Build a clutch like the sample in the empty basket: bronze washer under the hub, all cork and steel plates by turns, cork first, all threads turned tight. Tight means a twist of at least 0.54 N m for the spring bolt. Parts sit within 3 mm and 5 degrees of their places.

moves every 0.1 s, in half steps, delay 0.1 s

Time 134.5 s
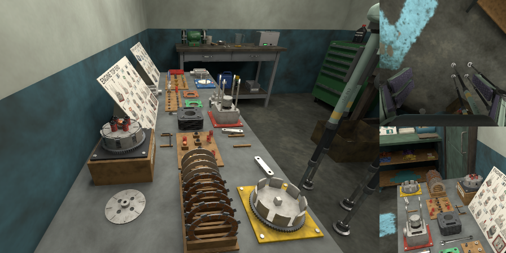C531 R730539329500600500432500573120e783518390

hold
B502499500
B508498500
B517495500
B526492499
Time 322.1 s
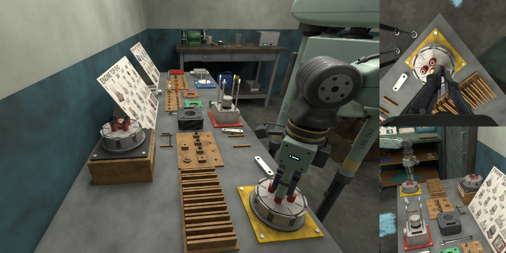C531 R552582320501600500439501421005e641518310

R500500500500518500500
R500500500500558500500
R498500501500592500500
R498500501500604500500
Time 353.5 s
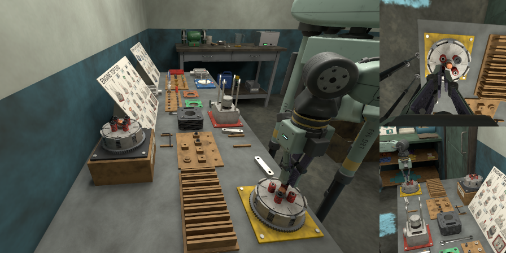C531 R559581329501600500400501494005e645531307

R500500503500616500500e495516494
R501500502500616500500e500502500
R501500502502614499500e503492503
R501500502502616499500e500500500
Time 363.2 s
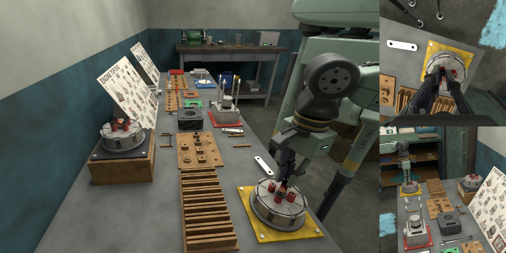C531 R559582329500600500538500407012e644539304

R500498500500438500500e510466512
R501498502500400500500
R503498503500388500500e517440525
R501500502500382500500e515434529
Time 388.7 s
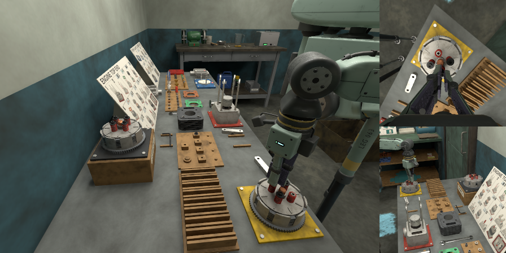C531 R551581328501600500417500444005e638524306

R500498503500614500500
R500498503500616500500e487540485
R500498503500618500500e493512495
R501498502500614500500e499504498
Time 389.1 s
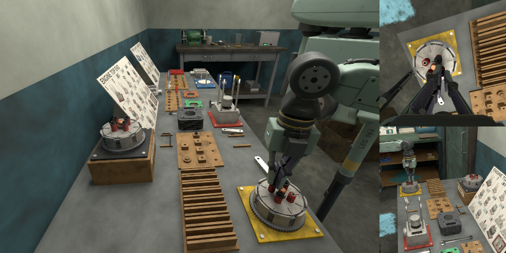C531 R551581329500600500404500528005e636535302

R501498502500614500500e499504498
R501498502500616500500e501496502
R501498502500618500500e500502500
R502498499500614500500e503494503
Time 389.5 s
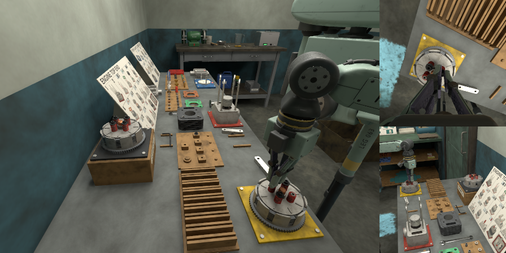C531 R551581329500600500459500591005e636535301

R502498499500614500500e501496502
R502498499500616500500e501496502
R502498499498614501500e500496503
R502498499498616501500e501500502
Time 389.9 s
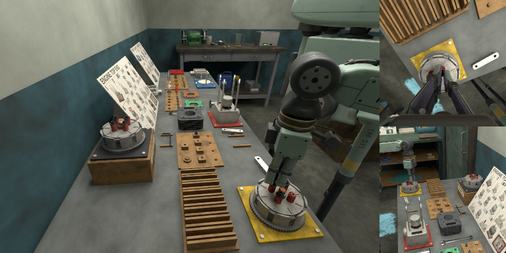C531 R551581329500600501543499590005e636535302

R502498499500614500500e501496502
R500498500499616498500e495504497
R500500500500616500500e497500500
R500498497500616500500e499506498
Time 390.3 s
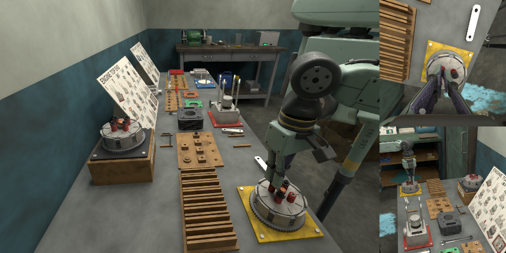C531 R552581329501600500597499525005e636536302

R500498497500616500500e504496502
R499500498500614500500e501494502
R500500500500618500500e500500500
R499498498500612500500e501494502
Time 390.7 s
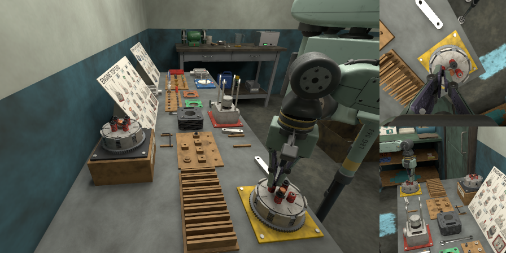C531 R551581328501600500581499442005e636535302

R500498500500578500500e505482506
R500498500500530500500
R500500500500506500500
hold
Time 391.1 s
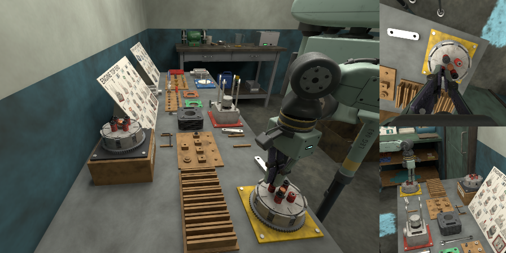C531 R551581328500600500538499407005e637533302

R500498500500500500510
R500498500500500500506
hold
hold
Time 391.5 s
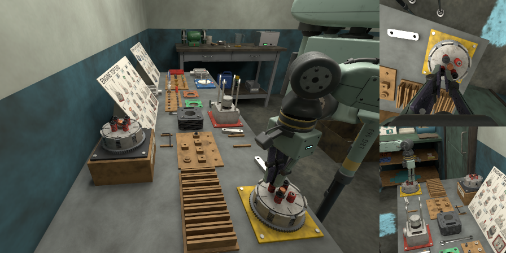C531 R551581328500600500537499407011e637534302

R500500500500496500500
R500498500500460500500e507480508
R501496502500416500500e514456517
R501496502500390500500e515442524
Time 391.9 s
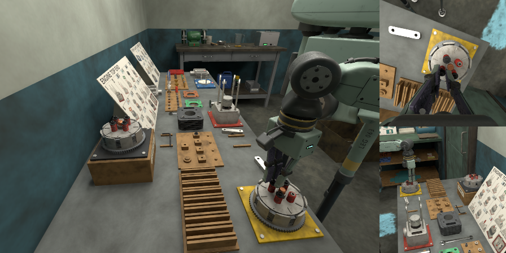C531 R551581328501600500548500412012e637532303

R501498502500384500500e511454519
R500498500500384500500e506478510
R501500502501384502500e503498503
R501500502500384500500e503500500
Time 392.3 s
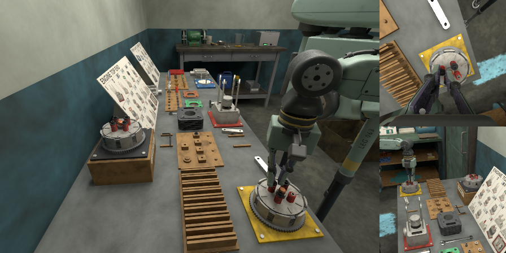C531 R552580328501600500597499478012e639523307

R500500500500382500500e500500500
R498500501500384500500e499502498
R498500501500384500500e500498500
R498500501500384500500e499502498
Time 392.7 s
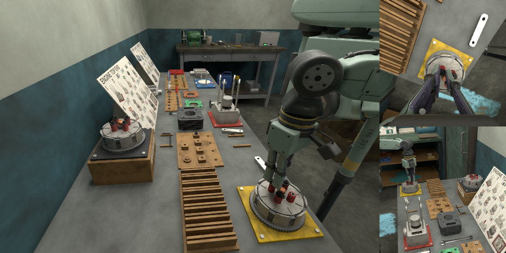C531 R552580329500600500580499561012e639523307

R498500501500384500500e496510495
R498500501500386500500e497498500
R498500501500386500500e497498500
R500500500500384500500e499504498
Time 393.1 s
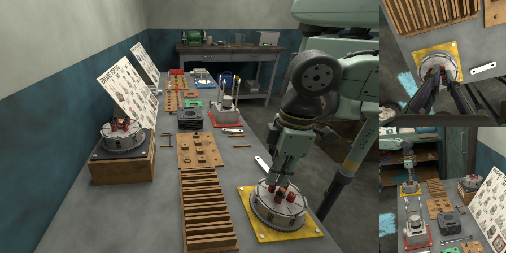C531 R551580329500600500505500600012e639523306

R499500498500384500500e498498501
R499500498500386500500e497500500
R499500498500386500500e497504497
R499500498500384500500e499500498
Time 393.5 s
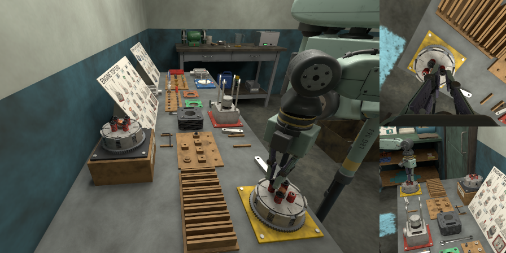C531 R551580329500600500427500568012e638523306

R499500498500384500500e497500500
R500500500500384500500e501492504
R499500498500384500500e501498502
R500502497500384500500
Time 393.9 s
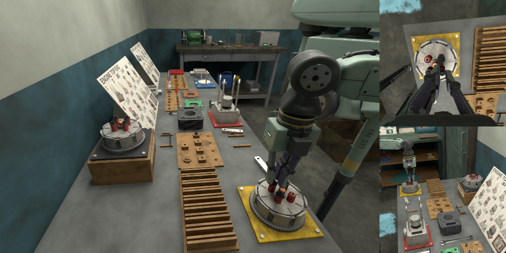C531 R551580329501600500401501487012e638522307

R502506499500388500500
R502504499500424500500
R500502500500468500500
R500500500
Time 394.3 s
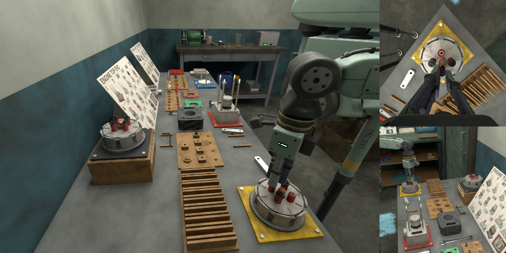C531 R551581328501600500436501423012e639517310

hold
R500500500500500500488
R500500500
hold
